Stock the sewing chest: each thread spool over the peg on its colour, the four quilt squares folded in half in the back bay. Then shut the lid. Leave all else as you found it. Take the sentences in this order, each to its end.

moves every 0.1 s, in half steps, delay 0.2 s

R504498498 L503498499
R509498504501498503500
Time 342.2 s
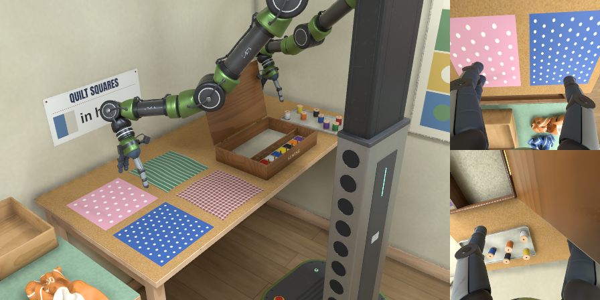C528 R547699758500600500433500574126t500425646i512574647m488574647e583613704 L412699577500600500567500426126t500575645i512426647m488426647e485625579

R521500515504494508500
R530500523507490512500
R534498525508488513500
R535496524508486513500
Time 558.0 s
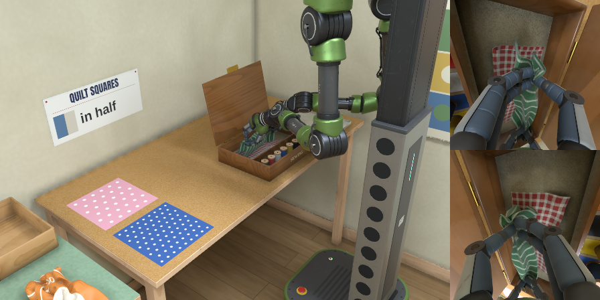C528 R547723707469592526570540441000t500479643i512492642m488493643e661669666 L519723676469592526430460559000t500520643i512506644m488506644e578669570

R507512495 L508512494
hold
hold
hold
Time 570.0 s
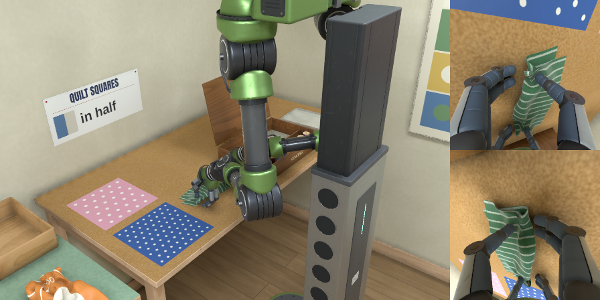C528 R497736623474594522572534439032t500474645i512523646m488523646e608667596 L469736591474594522428466561031t500526646i512477646m488477646e517666487

R518464486492500491500i500507502 L518464486494500492500m500493502
R515448486489500488500i500501500m500500501 L516448488489500488500i500498500m500498500
R507440495485500484500i500496499m500496499 L508442494485500484500i500504499m500504499
R495442506480500477500i500495499m500495499 L497442503480500477500i500505499m500505499
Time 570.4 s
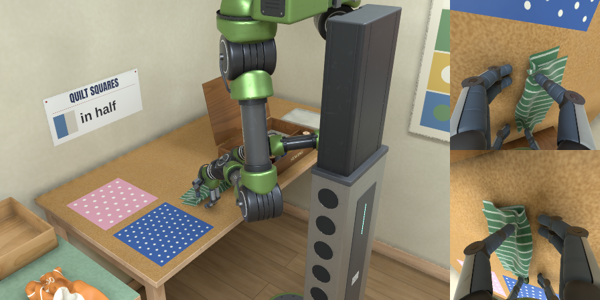C528 R499733621476595521572532439039t500474645i512530648m488530648e609666596 L471734589476595521427468561038t500526646i512470648m488470648e517666486

R478444518479498473500i500496499m500496499 L483446519477500472500
R465448530477498472500 L469448532476500470500
R461456535477498474500 L465456536477502474500
R464466535482498478500i500499500 L467466535483502480500i500501500
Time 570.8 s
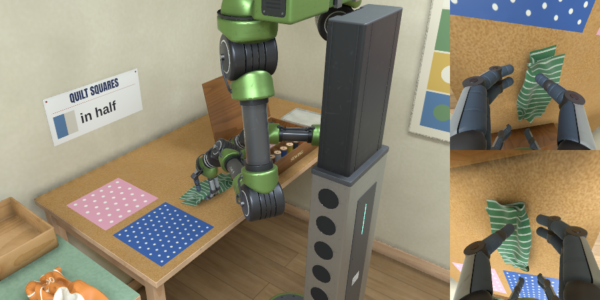C528 R499724622487598512575518436035t500474645i512526647m488526647e605667594 L471725589486598512424482563034t500526646i512474647m488474647e518667490

R476480524 L477478523489502488500
R489488512495500493500
R497494503
hold
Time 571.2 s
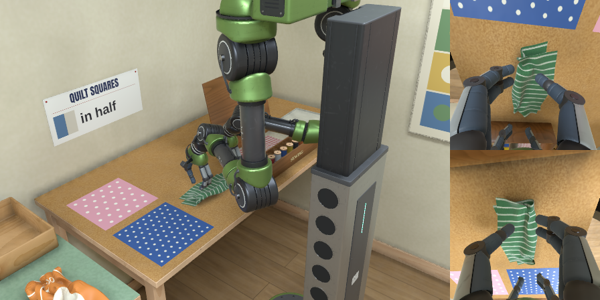C528 R494719627499600501577501436034t500474645i512525647m488525647e591670595 L466719595499600501424498564034t500526646i512475647m488475647e515670503

L501498499500500500500
hold
hold
hold
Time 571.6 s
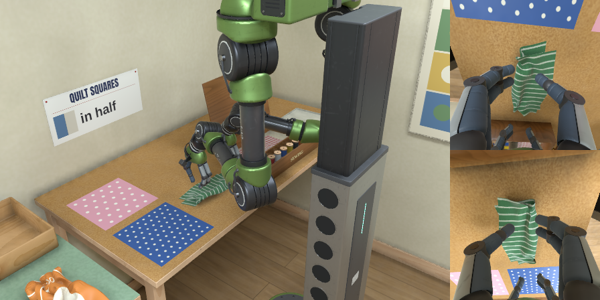C528 R493718627500600500576500436034t500474645i512525647m488525647e590670595 L466718595500600500424499565034t500526646i512475647m488475647e514670504

R500502497t500496501i500504500m500504500 L501500501499500499500t500504500i500497500m500497500
R498502496499500499500t500487501i500513500m500513500 L501502501t500512500i500488500m500489500
R494504495497500497500t500480501i500521500m500520500 L500504503497500497500t500520500i500480500m500481500
R490506494496500496500t500476500i500524500m500524500 L499506504497500495500t500524500i500475500m500476500
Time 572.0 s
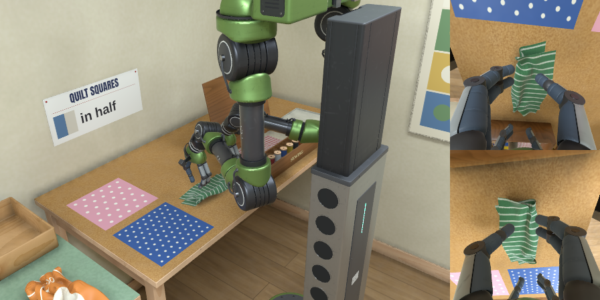C528 R493718627500600500576500436035t500473645i512525647m488526647e590670595 L466718595500600500424500565035t500526646i512475647m488474647e514670505

R488508492494500495500t500483499m500517499 L498508506495500493500m500482499
R488508492495500493500 L498508506495500493500i500490499
R488508492495500493500 L499508507494500495500
R488506492495500493500 L500506506496500496500
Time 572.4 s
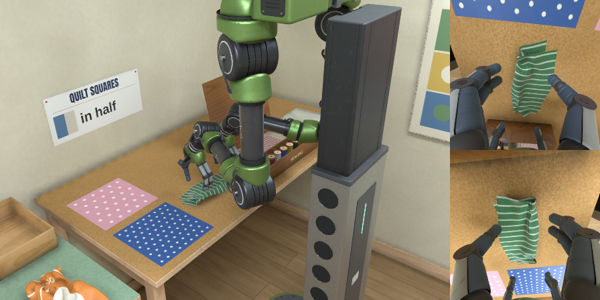C528 R492719627502600498576497436083t500449646i512549647m488549647e587670595 L465719596503600498424503565082t500550646i512451647m488451647e513670507

R488506492494500495500 L500506506494500495500
R488506492496500496500 L500506506495500493500
R488508492496500496500 L499506507495500493500
R488508492494500495500 L498508506495500493500
